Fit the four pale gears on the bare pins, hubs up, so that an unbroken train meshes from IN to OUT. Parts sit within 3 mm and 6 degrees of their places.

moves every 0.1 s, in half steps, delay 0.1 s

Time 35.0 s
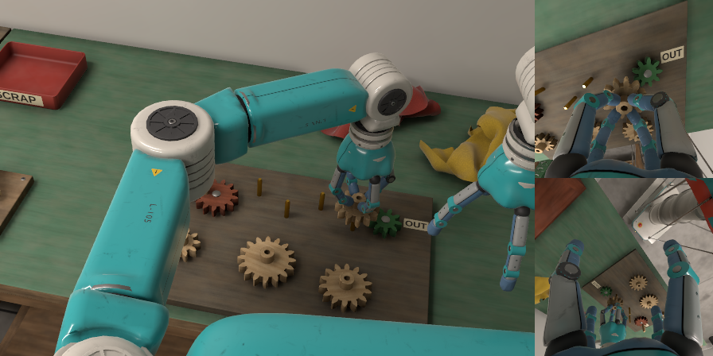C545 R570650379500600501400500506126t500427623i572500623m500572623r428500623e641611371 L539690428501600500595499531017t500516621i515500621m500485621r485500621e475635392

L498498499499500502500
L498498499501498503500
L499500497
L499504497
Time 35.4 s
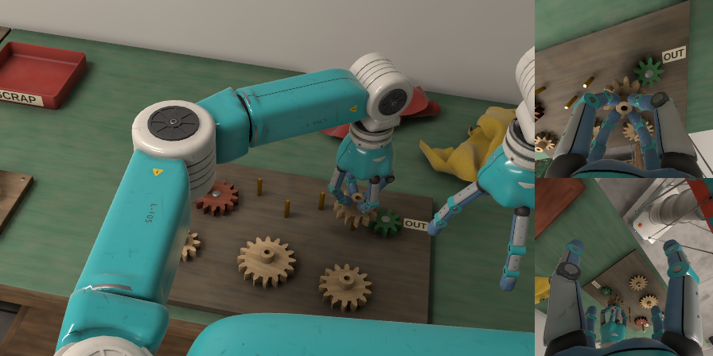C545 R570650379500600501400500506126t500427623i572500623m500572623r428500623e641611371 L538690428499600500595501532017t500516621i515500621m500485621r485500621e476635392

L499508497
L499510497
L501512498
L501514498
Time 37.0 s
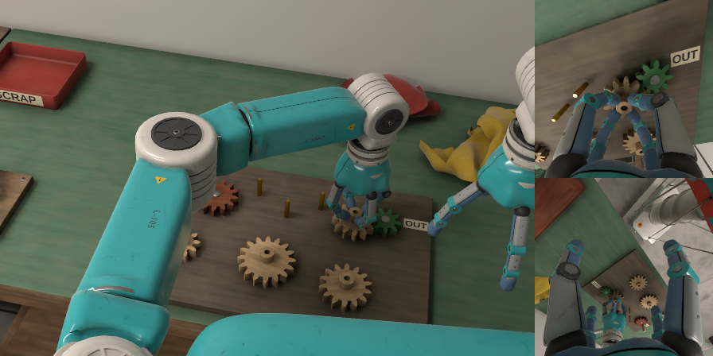C545 R570650379500600501400500506126t500427623i572500623m500572623r428500623e641611371 L538699428499600500595501532017t500516621i515500621m500485621r485500621e476639392

L499508497
hold
L500500500t500496498i492500496m500507496r508500496
Lt500499499i497500499m500502499r503500499
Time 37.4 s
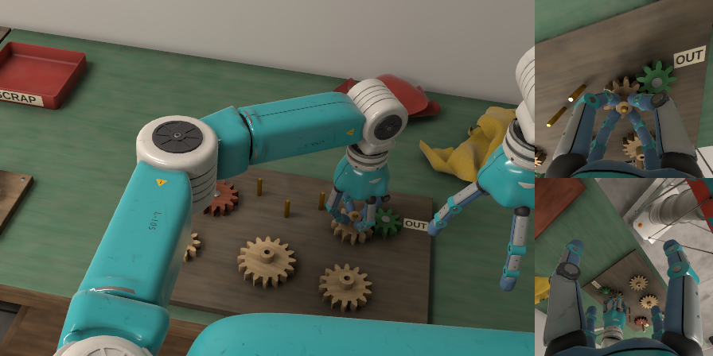C545 R570650379500600501400500506126t500427623i572500623m500572623r428500623e641611371 L538701428499600500595501532017t500516621i515500621m500485621r485500621e476641392

L499498497t500501500i501500500m500499500r499500500
L499496497t500502500i502500500m500498500r498500500
Lt500503500i503500500m500497500r497500500
hold
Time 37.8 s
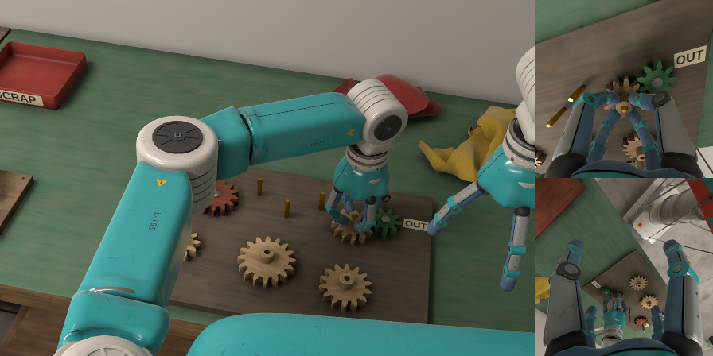C545 R570650379500600501400500506126t500427623i572500623m500572623r428500623e641611371 L538701428499600500595501532021t500518621i517500622m500483621r483500621e476641392

Lt500501500
Lt500502501i503500501m500496501r497500501
L499494497t500503501i504500501m500496501r496500501
L499486497500502500500m500496501
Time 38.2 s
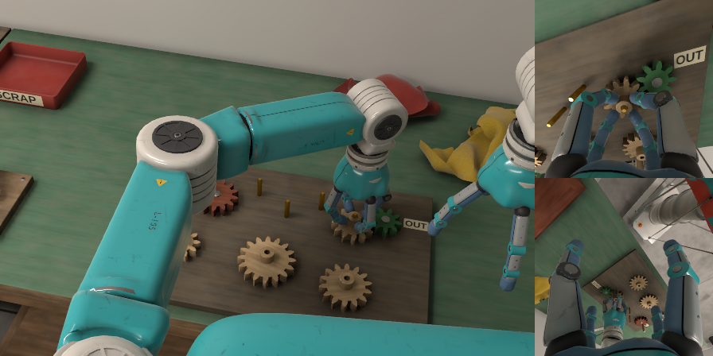C545 R570650379500600501400500506126t500427623i572500623m500572623r428500623e641611371 L538701428499600500595501532025t500520622i519500622m500481621r481500622e476641392

L498476492500504500500t500502501i503500501m500497501r497500501
L495462474500506500500r498500501
L491452453500506500500t500501501m500498501
L485454428500508500500
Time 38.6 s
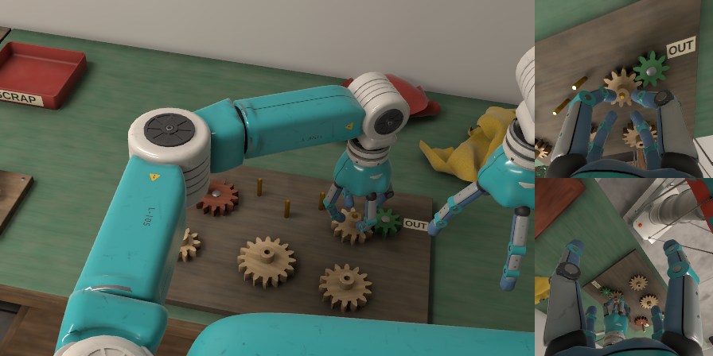C545 R570650379500600501400500506126t500427623i572500623m500572623r428500623e641611371 L538695424499600500596501529032t500523623i523500623m500477622r477500623e474638392

L481466409500508500500i501500500
L478484405498508499500
L482498411498508499500
L488508432500508500500
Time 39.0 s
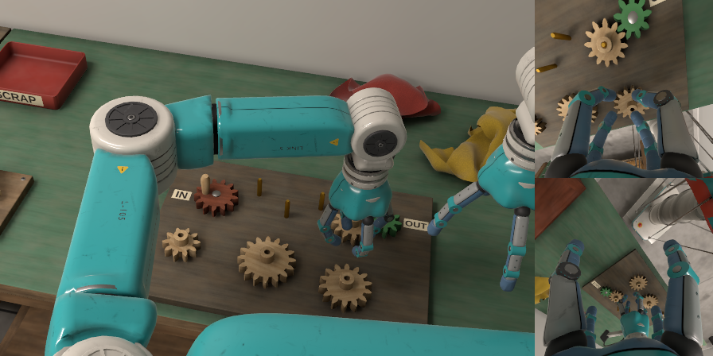C545 R570650379500600501400500506126t500427623i572500623m500572623r428500623e641611371 L534690406500600500597500523033t500524623i524500623m500477623r477500623e464634392

L491514453499508502500
L494514475
L498510492
L501506498
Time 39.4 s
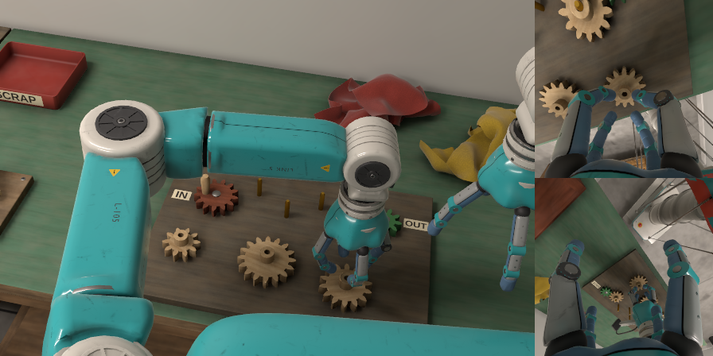C545 R570650379500600501400500506126t500427623i572500623m500572623r428500623e641611371 L533692397499600500598501519033t500524623i524500623m500476623r477500623e461636392

L501504498
hold
hold
hold
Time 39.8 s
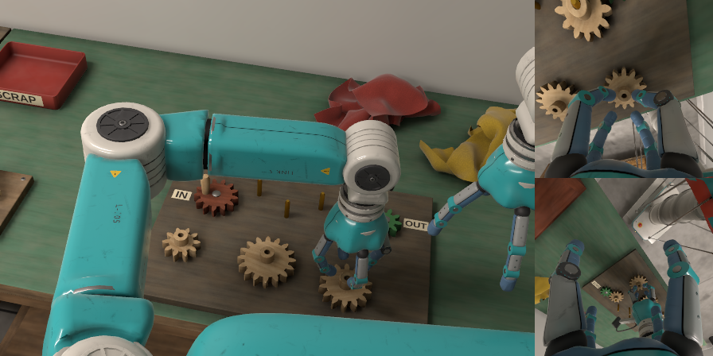C545 R570650379500600501400500506126t500427623i572500623m500572623r428500623e641611371 L533694397499600500598501519033t500524623i524500623m500476623r477500623e461637392

L501504498501502498500
L501512498
L500522500
L501526498t500499500r501500500
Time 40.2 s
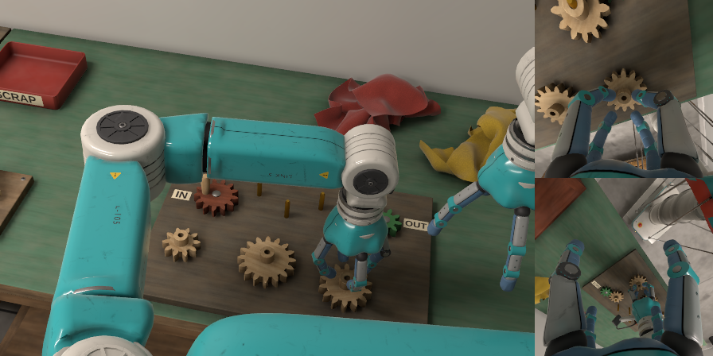C545 R570650379500600501400500506126t500427623i572500623m500572623r428500623e641611371 L533696397500600500598500518033t500524623i524500623m500476623r477500623e461638392

L501522498t500495498i495500498m500505498r506500498
L501516498t500496500i497500500m500503500r503500500
L499510497t500498499i497500499m500503499r503500499
L499506497t500496499i493500498m500507498r507500498
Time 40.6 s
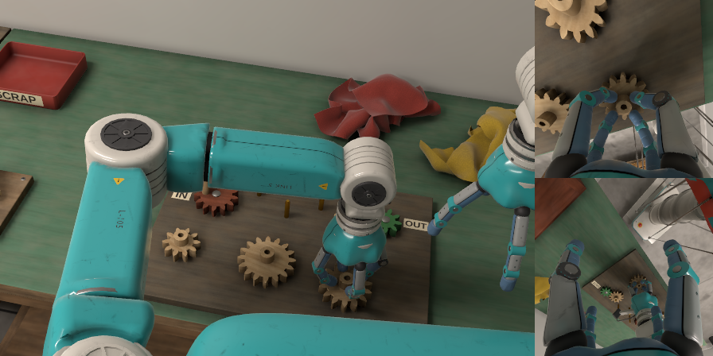C545 R570650379500600501400500506126t500427623i572500623m500572623r428500623e641611371 L533701397500600500598500518027t500520623i521500622m500479622r480500622e461641392

L500500500t500499500i500500501m500500501r501500500
Lt500496499i495500499m500505499r505500499
L501496498t500493498i492500497m500508497r508500497
Lt500495499i494500498m500506498r506500498
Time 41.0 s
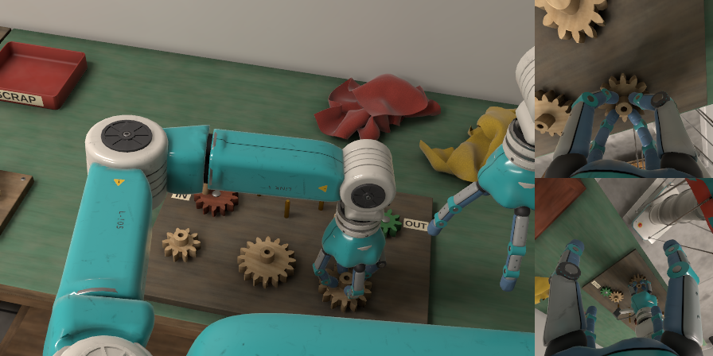C545 R570650379500600501400500506126t500427623i572500623m500572623r428500623e641611371 L533701398500600500598500518021t500517622i518500622m500482622r484500622e461641392

Lt500497499i497500499m500503499r504500499
Li496500498m500504498r505500498
L498486499500502500500t500496498i494500497m500506497r506500497
L498472503500506500500t500495498i493500497r507500497
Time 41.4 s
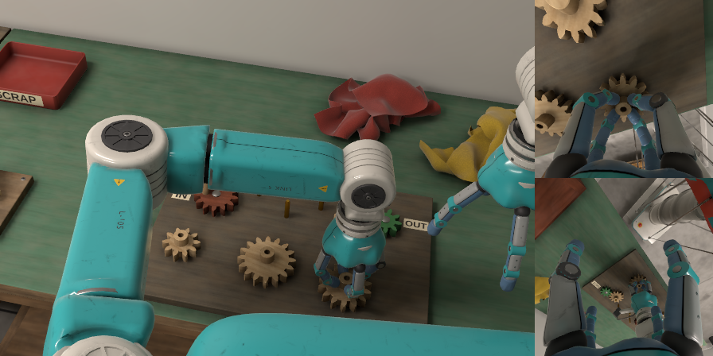C545 R570650379500600501400500506126t500427623i572500623m500572623r428500623e641611371 L533701397500600500598500518018t500516622i517500622m500484622r485500622e461641392

L497452517500510500500
L494440536500512500500i493500497m500506497
L489438564500512500500t500495497m500507497r508500496
L486448585500512500500i492500497
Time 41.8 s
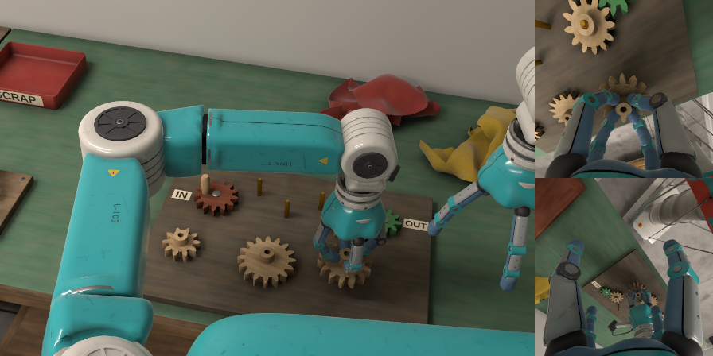C545 R570650379500600501400500506126t500427623i572500623m500572623r428500623e641611371 L532691403500600500599500511018t500516622i516500621m500484621r485500622e461636392

L487462598500512500500t500494497
L485478601500514500500r508500496
L486492599502514501500i491500496m500508497
L487504590503514499500m500509496r509500495
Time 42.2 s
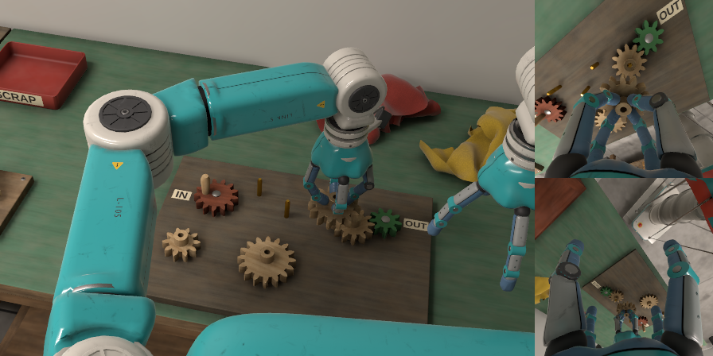C545 R570650379500600501400500506126t500427623i572500623m500572623r428500623e641611371 L529685425500600499600500501018t500515622i516500622m500484621r485500621e463632392

L489512568503514499500t500493497i490500495r510500495
L492516544502512501500i489500495m500510496
L496516521500508500500
L500512507
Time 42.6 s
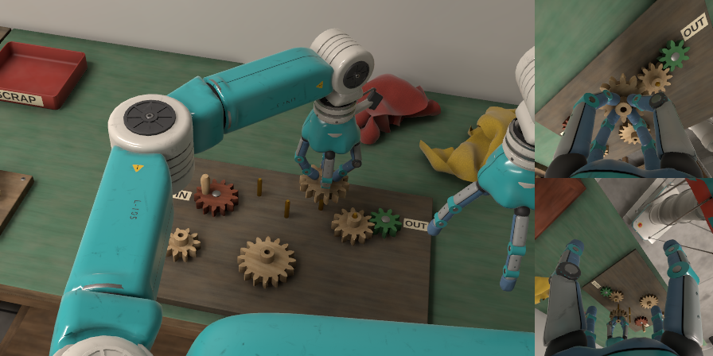C545 R570650379500600501400500506126t500427623i572500623m500572623r428500623e641611371 L526688438500600500600500492017t500515622i516500622m500485621r485500621e469634392

L500506500
L499502497502500501500
L499500497
L501500498
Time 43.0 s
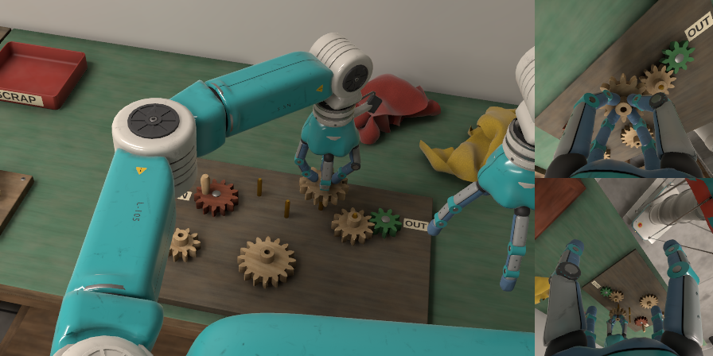C545 R570650379500600501400500506126t500427623i572500623m500572623r428500623e641611371 L526690438500600500600500491017t500515622i516500622m500485622r485500621e470635392

hold
hold
hold
L499500497
L499504497503498499500
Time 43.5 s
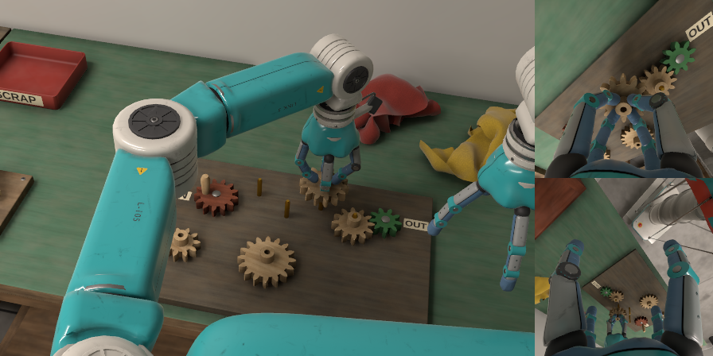C545 R570650379500600501400500506126t500427623i572500623m500572623r428500623e641611371 L526690438500600500600500491017t500515622i516500622m500485622r485500621e470635392

L499506497
L499504497
L501506498
L501508498
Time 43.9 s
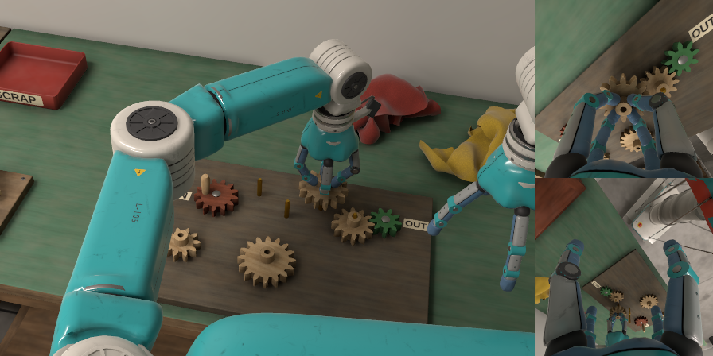C545 R570650379500600501400500506126t500427623i572500623m500572623r428500623e641611371 L526692438500600501600500492017t500515622i516500622m500485622r485500621e469636392

L499512497
L499514497
L501510498
L500506500
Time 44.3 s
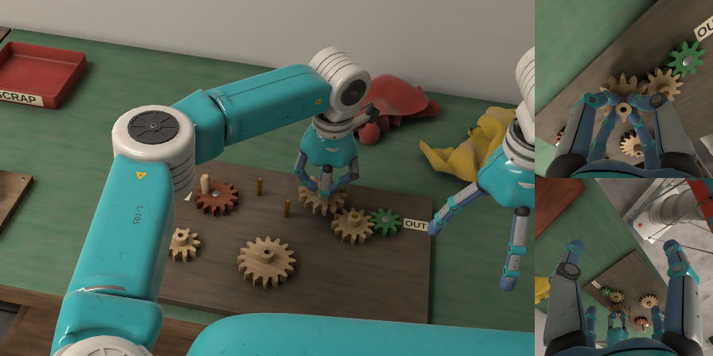C545 R570650379500600501400500506126t500427623i572500623m500572623r428500623e641611371 L526695438500600501600500492017t500515622i516500622m500485622r485500621e470638392

hold
hold
hold
L501500498
L501504498
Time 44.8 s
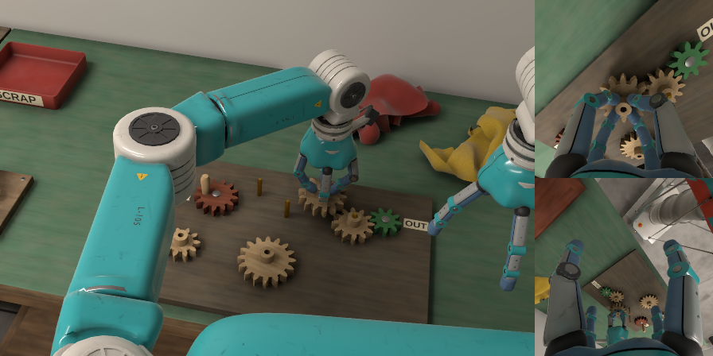C545 R570650379500600501400500506126t500427623i572500623m500572623r428500623e641611371 L526696438500600501600500492017t500515622i516500622m500485622r485500621e470638392

L499508497
L499510497
L501512498
L501512498
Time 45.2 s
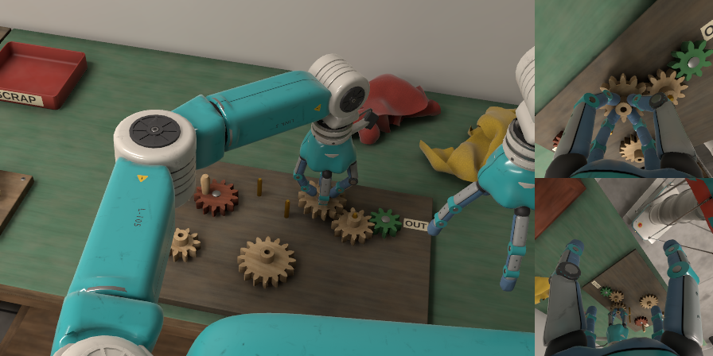C545 R570650379500600501400500506126t500427623i572500623m500572623r428500623e641611371 L526698438500600501600500492017t500515622i516500622m500485622r485500621e470639392

L501510498
L501508498
L501504498
L501502498t500494497i492500496m500508496r507500497
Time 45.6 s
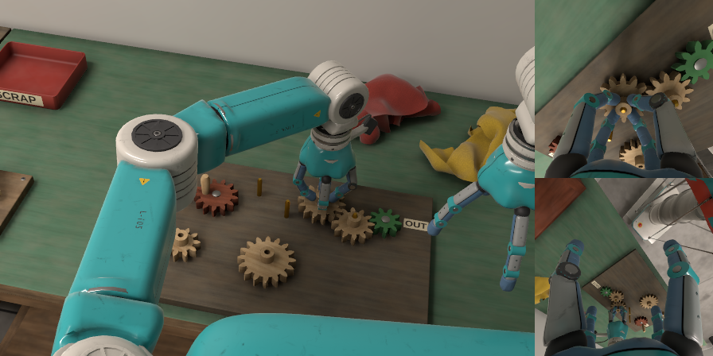C545 R570650379500600501400500506126t500427623i572500623m500572623r428500623e641611371 L526701438500600501600500492017t500515622i516500622m500485622r485500621e470641392

Lt500498499i497500499m500503499r503500499
Lt500501500i501500500m500499500r499500500
Lt500502500i502500500m500498500r498500500
hold
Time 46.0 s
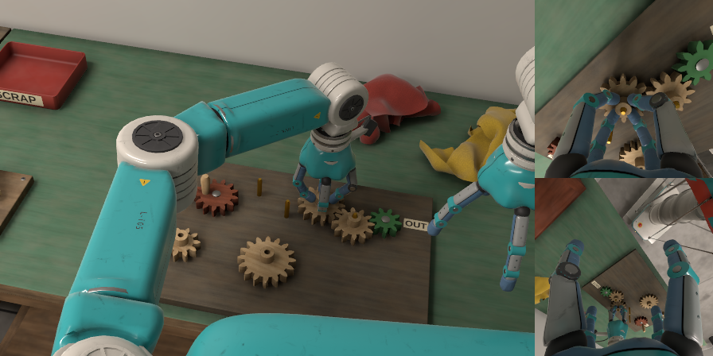C545 R570650379500600501400500506126t500427623i572500623m500572623r428500623e641611371 L526702438500600501600500492019t500516622i517500622m500484622r485500622e470641392

hold
Lt500504500i503500500m500497500r497500500
L499496497t500503500m500497500
Li502500500
Lt500502501i502500501m500497501r497500501
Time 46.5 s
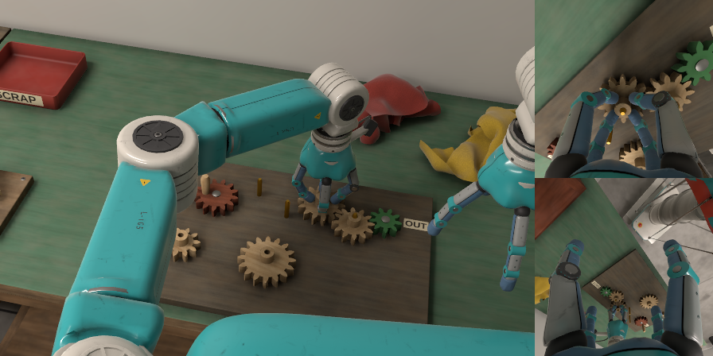C545 R570650379500600501400500506126t500427623i572500623m500572623r428500623e641611371 L526702438500600501600500492025t500520622i520500622m500481622r482500622e470641392

L498494499t500503501i502500501r497500501
L498486499i503500501m500498501r497500501
L498474496r497500501
L491460488t500501500m500498500
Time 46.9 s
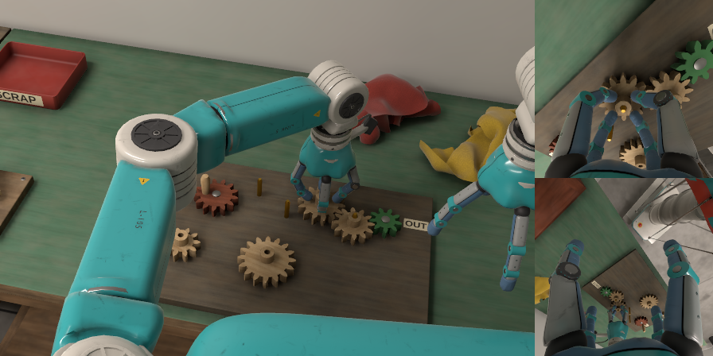C545 R570650379500600501400500506126t500427623i572500623m500572623r428500623e641611371 L526701438500600501600500492031t500522623i522500623m500478623r479500622e470641392

L482448475500498500500
L464450455t500501500m500499500
L449460434498498499500
L439474420
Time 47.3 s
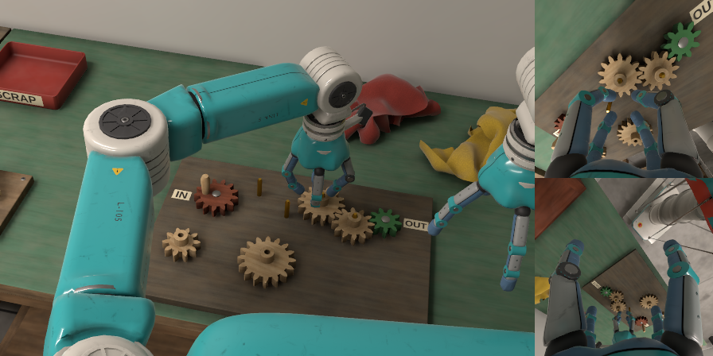C545 R571650379500600501400500506126t500427623i572500623m500572623r428500623e641611371 L521691431500600501600500493033t500523623i523500623m500476623r477500623e462635392

L437486419500498500500
L442500422
L448508431497498501500
L463514449
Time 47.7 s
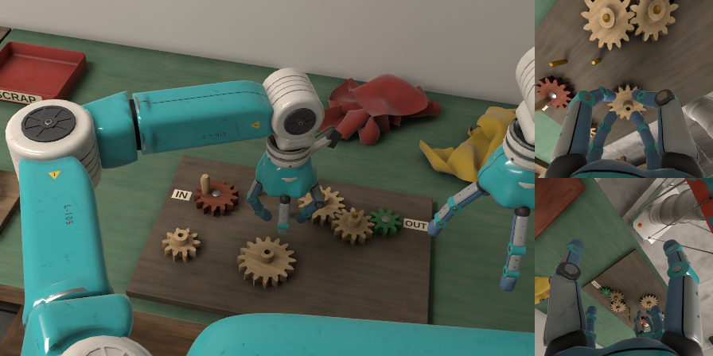C545 R570650379500600501400500506126t500427623i572500623m500572623r428500623e641611371 L509689415501600501600499494034t500524623i523500623m500476623r477500623e442633388

L476516467
L487516483
L497510493500498500500
L501506498
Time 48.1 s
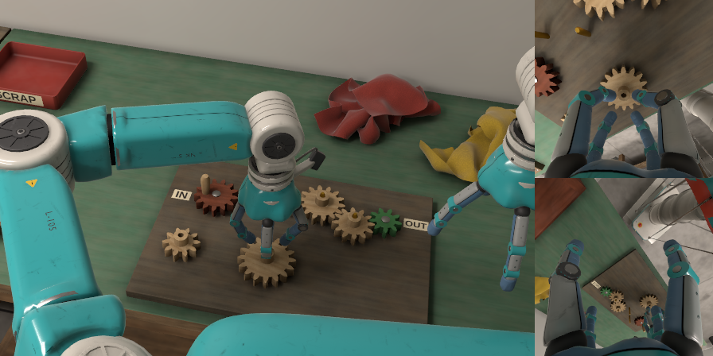C545 R570650379500600501400500506126t500427623i572500623m500572623r428500623e641611371 L504692409500600500600500495034t500524623i523500623m500476623r477500623e435635385

L501502498
hold
hold
L499506497
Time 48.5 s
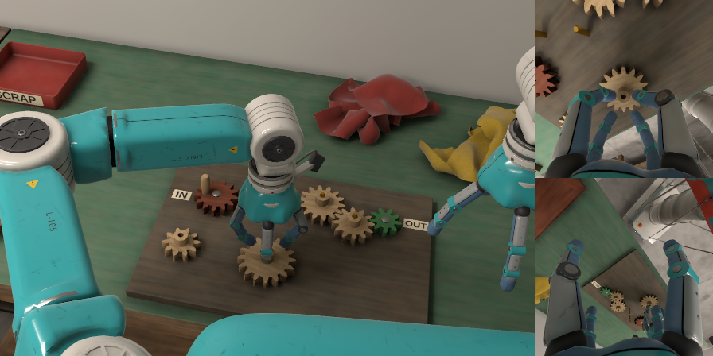C545 R570650379500600501400500506126t500427623i572500623m500572623r428500623e641611371 L504694408501600500600499496034t500524623i523500623m500476623r477500623e435636385

L501514498
L500522500
L500524500t500498500i499500500m500502500r501500500
L501524498t500497499i496500498m500505498r505500498
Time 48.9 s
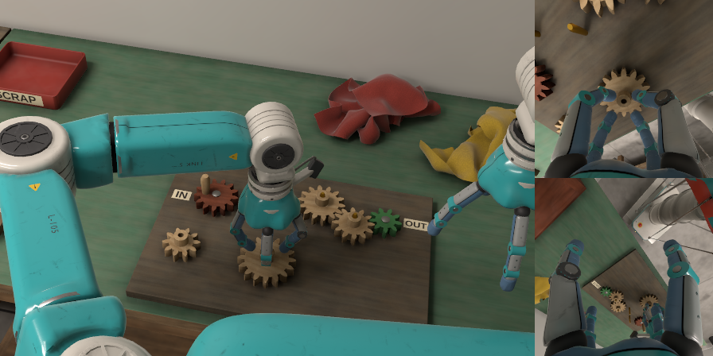C545 R570650379500600501400500506126t500427623i572500623m500572623r428500623e641611371 L504698409500600500600500496034t500524623i523500623m500476623r477500623e435637385

L501518498t500498500i498500500m500503500r503500500
L499510497i497500499m500503499r503500499
L499504497t500496499i493500498m500506498r507500498
Lt500500501i500500501m500500501r500500501
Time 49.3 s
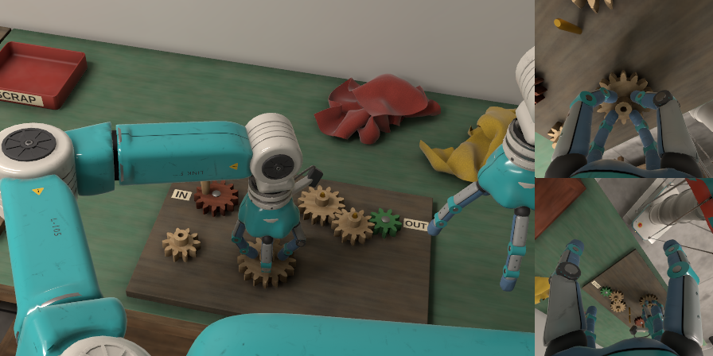C545 R570650379500600501400500506126t500427623i572500623m500572623r428500623e641611371 L504701409500600500600500496028t500522623i521500622m500480622r480500622e436640385

Lt500496499i496500499m500505499r505500499
Lt500495498i494500498m500507498r507500498
Lt500491496i488500495m500512494r512500494
Lt500492497i489500495m500511495r512500495
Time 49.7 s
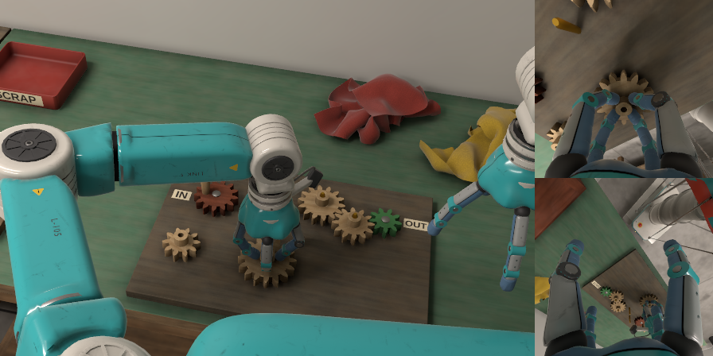C545 R570650379500600501400500506126t500427623i572500623m500572623r428500623e641611371 L504702408500600500600500496019t500517622i517500621m500484621r484500622e436640385

Li489500495
hold
L500486500499500502500
L498474503m500510495r511500494
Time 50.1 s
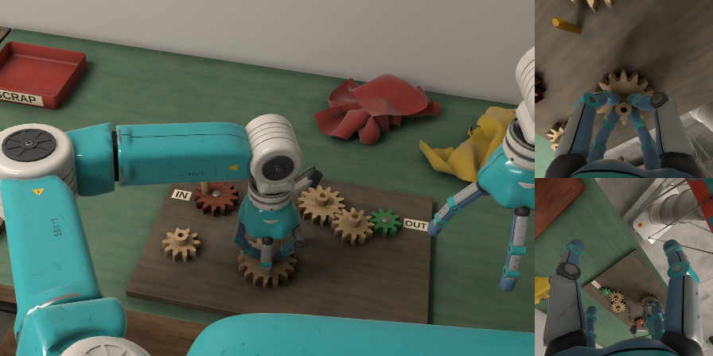C545 R570650379500600501400500506126t500427623i572500623m500572623r428500623e641611371 L504701408500600500600500496017t500516622i516500621m500485621r485500622e436640385

L499458513500498500500
L497444528
L495440553500498500500
L495448577500498500500
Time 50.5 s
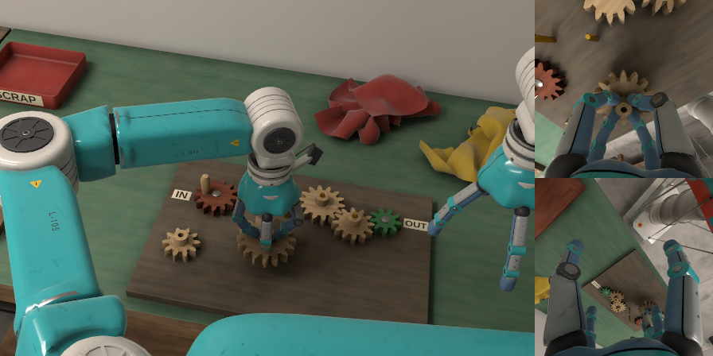C545 R570650379500600501400500506126t500427623i572500623m500572623r428500623e641611371 L504692413500600500600500497017t500516622i516500621m500485621r485500621e436636386

L494462590500498500500
L494476595
L493490592502498501500
L494502583
